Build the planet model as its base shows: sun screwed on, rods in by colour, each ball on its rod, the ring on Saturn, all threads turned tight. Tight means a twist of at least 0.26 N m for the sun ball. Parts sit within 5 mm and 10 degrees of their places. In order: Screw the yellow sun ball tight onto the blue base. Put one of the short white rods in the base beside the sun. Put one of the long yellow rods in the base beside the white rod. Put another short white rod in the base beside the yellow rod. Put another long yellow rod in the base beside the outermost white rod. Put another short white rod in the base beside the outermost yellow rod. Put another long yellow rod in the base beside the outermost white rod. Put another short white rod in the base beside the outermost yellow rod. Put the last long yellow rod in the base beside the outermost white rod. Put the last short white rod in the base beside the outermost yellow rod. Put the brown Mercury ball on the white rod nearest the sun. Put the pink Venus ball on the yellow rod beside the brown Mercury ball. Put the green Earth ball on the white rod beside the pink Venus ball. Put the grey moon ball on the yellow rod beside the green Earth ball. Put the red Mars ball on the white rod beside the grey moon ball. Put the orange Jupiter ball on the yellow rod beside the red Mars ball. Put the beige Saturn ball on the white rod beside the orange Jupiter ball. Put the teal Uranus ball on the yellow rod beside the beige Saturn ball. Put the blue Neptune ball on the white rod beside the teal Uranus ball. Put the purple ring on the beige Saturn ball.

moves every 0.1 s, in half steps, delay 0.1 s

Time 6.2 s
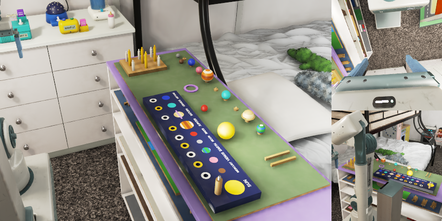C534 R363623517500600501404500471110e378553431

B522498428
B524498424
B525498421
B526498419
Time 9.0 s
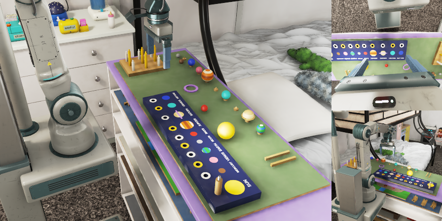C534 R490623510500600500457500590110e407553482

R498500501
hold
hold
hold
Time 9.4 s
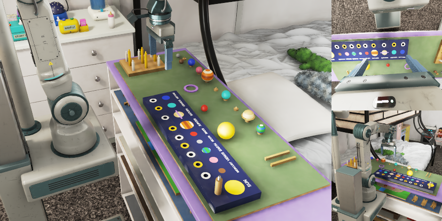C534 R491623509501600500459500591110e408553482

R509504496500498500500 B500500500
R521508491501494502500
R539516484501488502500
R557524474500482500500
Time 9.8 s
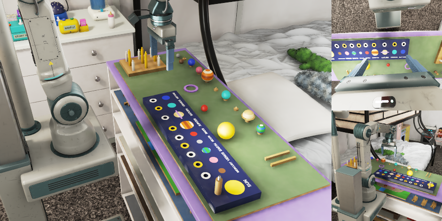C534 R492624508501600500458500591110e410553483

R574532468500478500500
R587536462500474500500
R593538460500472500500
R595540459499472498465
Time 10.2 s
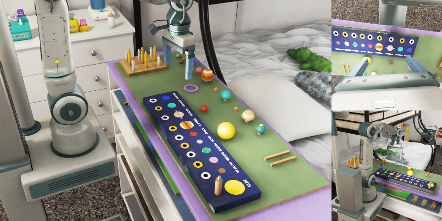C534 R507630502499600500444499583110e423553488

R593542460501472497500
R592544461502472499500
R587552462500472500500
R582560465499472498500
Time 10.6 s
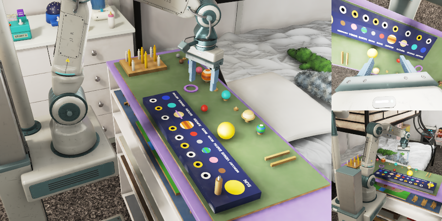C534 R526638493499600500428499570075e442556492

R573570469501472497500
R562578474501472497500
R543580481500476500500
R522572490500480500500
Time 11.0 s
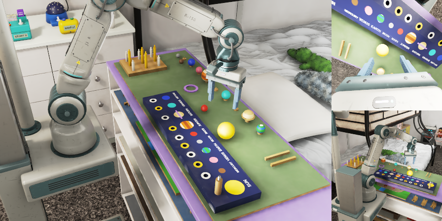C534 R540650487500600500417500556075e460563493

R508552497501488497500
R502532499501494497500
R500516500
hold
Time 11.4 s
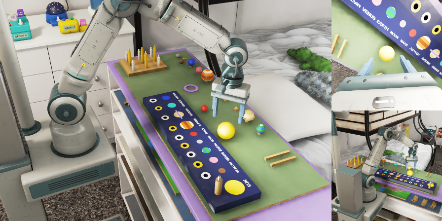C534 R545664485500600500411500545075e467567493

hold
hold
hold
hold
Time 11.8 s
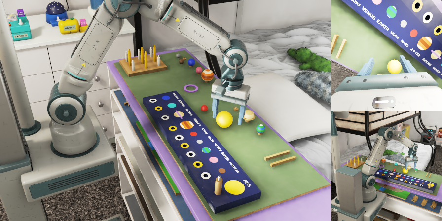C534 R545665485500600500411500545075e467567493

hold
R499494510
R501486523
R501476545
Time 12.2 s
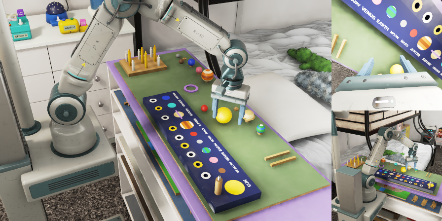C534 R545665486500600500411500545075e467567493

R503474558
R503486558
R501504545
R501518523
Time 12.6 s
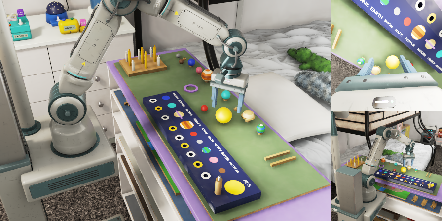C534 R545660496500600500411500545075e465566496

R501524509
hold
R500506500
hold
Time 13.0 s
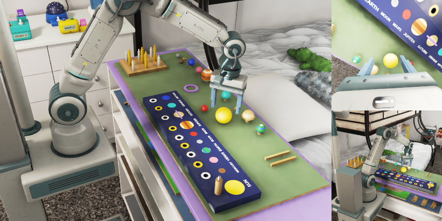C534 R546664500500600500411500545075e467567498

hold
R500500500
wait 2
R500494507498500501500
R501486516
R503478529
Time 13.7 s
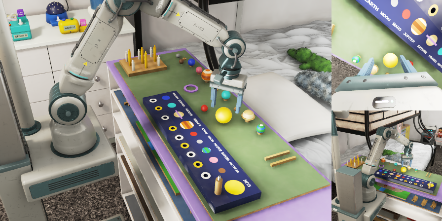C534 R546664500500600500411500545075e467567498

R502476535
R502492532
R502512525
R502524513
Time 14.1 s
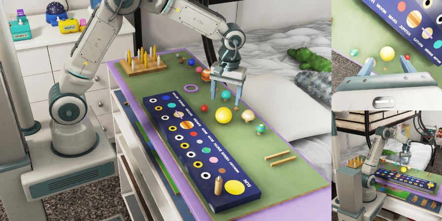C534 R546661507500600499411500545075e466567500

R501522504
hold
R499504498
hold
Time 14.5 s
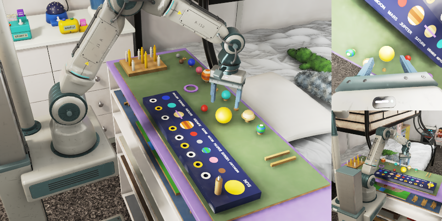C534 R546664508500600500411500545075e467568501

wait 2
R500508500
R500518500
R500534500
R500546500
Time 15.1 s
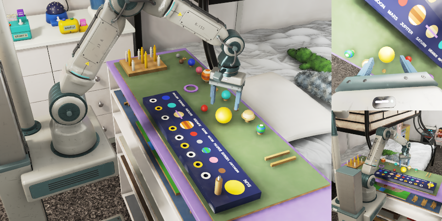C534 R546667508500600500411500545075e468569501

R500554500
R500552500
R499538498
R499524498
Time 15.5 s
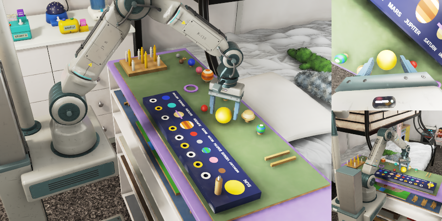C534 R546677508500600500411500545075e472572502

hold
hold
hold
R500500500500500500460
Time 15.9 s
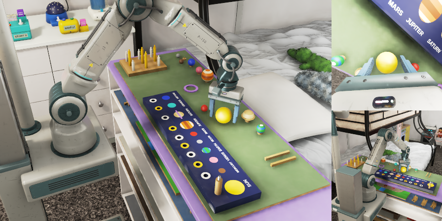C534 R546679508500600500411500545075e473573502

R500500500500500500460
R500500500500500500460
R500500500500500500490
R500500500500500500490
R500500500500500500490
hold
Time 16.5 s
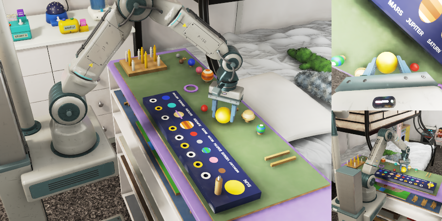C534 R546680508500600499411500545055e473573502

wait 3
R500488500500498500500
R499474496500492500500
R497454481502484499500
R494442461502474499500
R488438438500466500500
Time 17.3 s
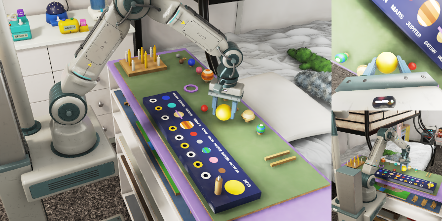C534 R546676507500600499409500541055e471571500

R486442421500462500500
R484450410500462500500
R485454405500462500500
R484460403500460500500
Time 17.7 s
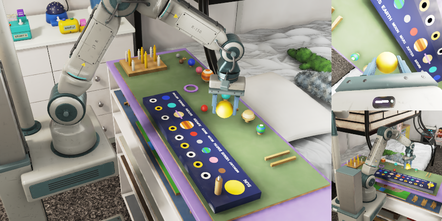C534 R543663491500600500401500515055e464565492

R483464401500460500500
R482468400500460500500
R484470400500460500500
R484470400500460500500
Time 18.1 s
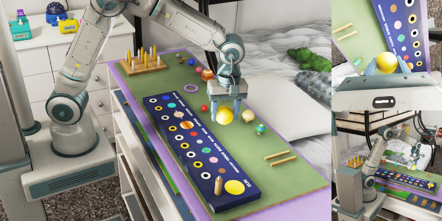C534 R540656473500600500401500490055e459563484

R482472400500462500500
R482472400500462500500
R482474400500460500500
R483478398500460500500
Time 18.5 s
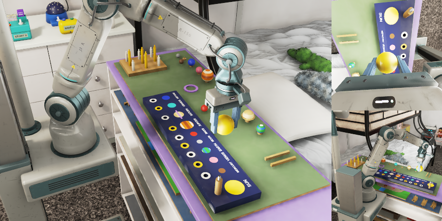C534 R536649450500600500409500459055e457562476

R482482397500460500500e503508469
R482490397499460498500
R484502403499462498500
R486520421500466500500
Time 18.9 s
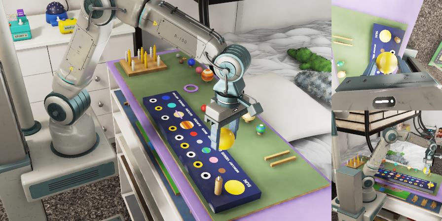C534 R532645429500600500424500435055e458564469

R490536444500472500500e496514443
R496538472500482500500e489510447
R497530488499492498500e491506468
R501516502
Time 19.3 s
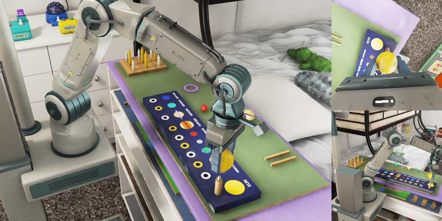C534 R529651416499600500439500421055e458567459

R501506504
hold
hold
hold
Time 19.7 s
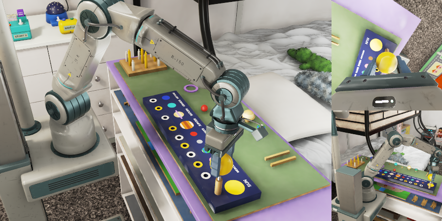C534 R529653416500600500440500420055e457567458

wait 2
R498508501
R498516501
R498522501
R500522500
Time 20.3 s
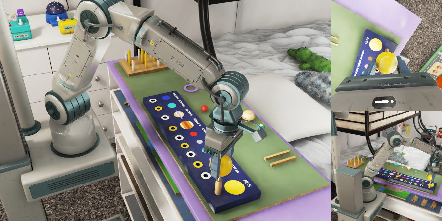C534 R529655416500600500439500420055e458567457

R500518500
R500514500
R498508501
hold
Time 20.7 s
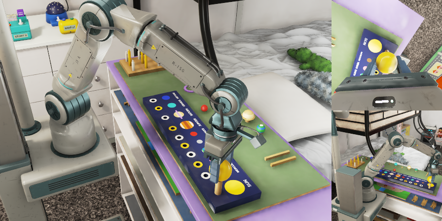C534 R529659416500600500439500420055e459568457

R500498500
hold
R500498500502500499507
R500502500
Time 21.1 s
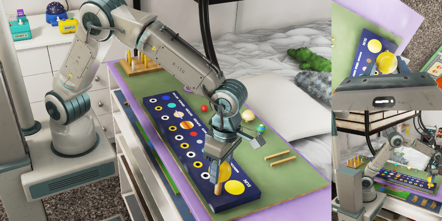C534 R529660416500600500439499420055e459568457

R500504500500502500500
R500506500502516499500
R500506500502534499500
R500506500500566500500
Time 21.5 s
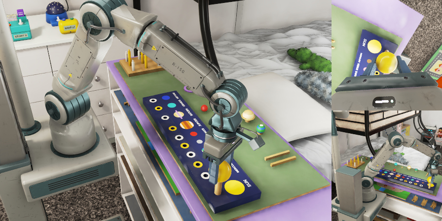C534 R529660416500600500434500425056e459568457

R500506500500592500500
R500506500500606500500
R500506500501610502500
R498506501501612502500
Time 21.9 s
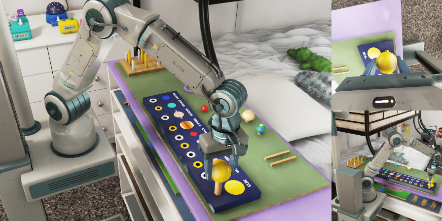C534 R529660416500600500402500480056e461568460

R498506501500612500500
R498506501501610502500
R498506501501610502500
R498506501499610503500
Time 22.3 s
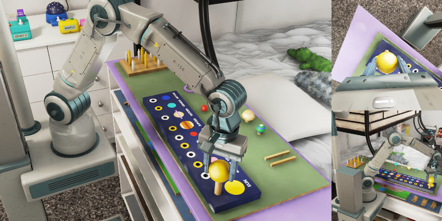C534 R528660416501600500417501555056e463568463

R498508501499610503500
R499508503501612502500
R499508503501612502500
R499508503501610502500
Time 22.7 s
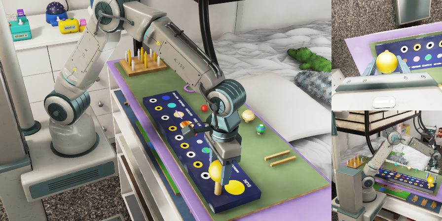C534 R528660416501600499480501598056e465568468

R501508502501610502500
R501508502502610503500
R501508502502610503500
R501508502501612502500
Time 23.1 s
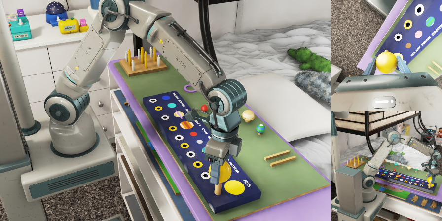C534 R528660416500600500555500584056e468569472

R503508501500612500500
R503508501501610502500
R503508501501610502500e528516527
R502508499500610500500
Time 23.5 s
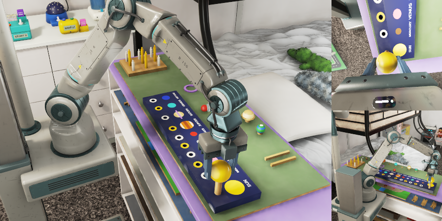C534 R529660417500600500595500530056e472571476

R502508499498612501500
R502508499499612503500
R502508499501610502500
R502508499501610502500
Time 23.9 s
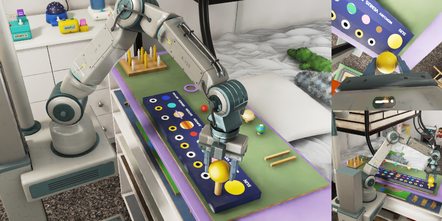C534 R529660417501600500584500445056e476574482

R501508497499610503500
R501508497499612503500
R501508497501612502500
R501508497501610502500
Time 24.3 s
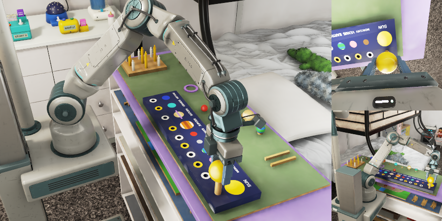C534 R529660416501600500520500402056e481578486

R501508497501602502500e533534524
R501508497501568502500
hold
hold
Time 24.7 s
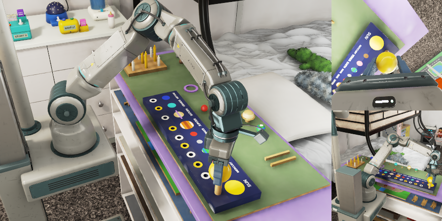C534 R529660416500600500465500407056e486583491

hold
R501504497
R501502497500500500512
R501500497
hold
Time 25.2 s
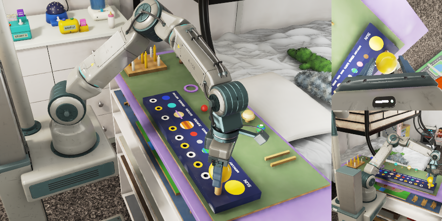C534 R529660416500600500463500407068e487583491

hold
R498500501501498502500
R498500504501486502500
R498500504500466500500
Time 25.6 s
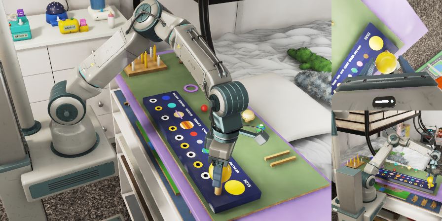C534 R529660416500600500463500407068e487583491

R497500502500434500500
R498500501502406499500
R500500500502390499500
R500500500501388497500
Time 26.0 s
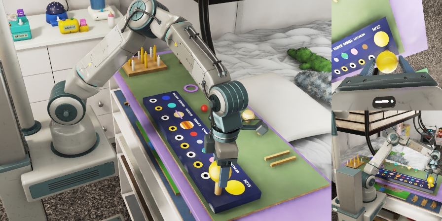C534 R529660416500600500515500401068e483580488

R500500500500388500500
R500500500500388500500
R500500500500388500500
R500500500502388499500
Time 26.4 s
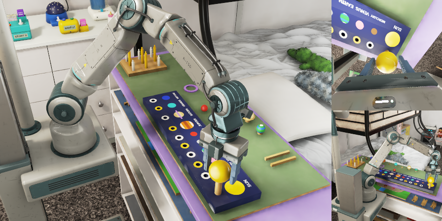C534 R529660416499600500576500435068e478575483

R498498501502388499500
R500498500502388499500
R500500500500388500500
R500500500500388500500
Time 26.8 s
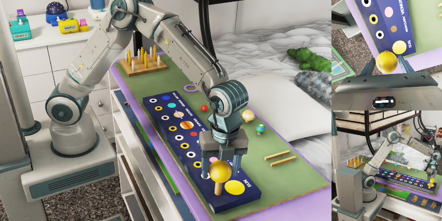C534 R529660416500600500598500520068e473572477

R500500500502388499500
R500500500502388499500
R500500500501388497500e487494484
R501500502499388498500
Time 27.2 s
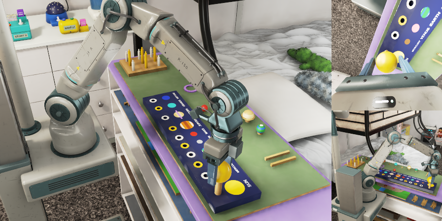C534 R529660416500600500553500585068e469570472

R499500503500388500500
R500500500500388500500
R499500498502388499500
R500498500502388499500
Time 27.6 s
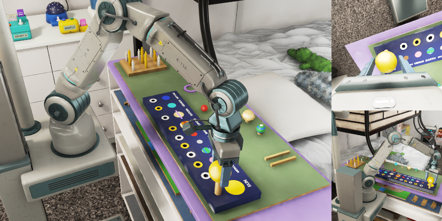C534 R529660416500600500476500597068e466569469

R500498500500388500500
R500500500499388498500
R500500500501388497500
R500500500502388499500
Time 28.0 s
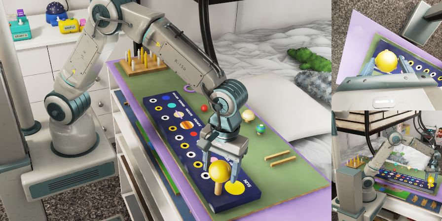C534 R529660416500600500413500550068e463568464

R500500500500388500500
R500500500500388500500
R498498501499388498500
R500500500501392497500
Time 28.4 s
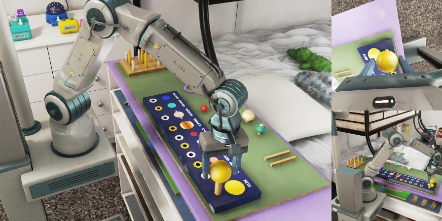C534 R529660416499600500404499472068e461568460

R500500500502416499500
R500500500500442500500
R500500500500456500500
R498500501500460500500e483504471
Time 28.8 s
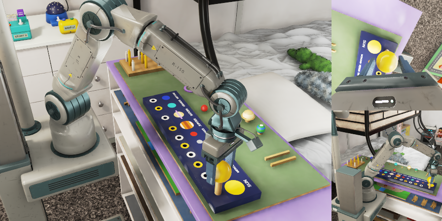C534 R529660416500600500433500425068e459568457

R498502501500460500500e466510438
R499500498500470500500e464512435
R501496497502484499500
hold
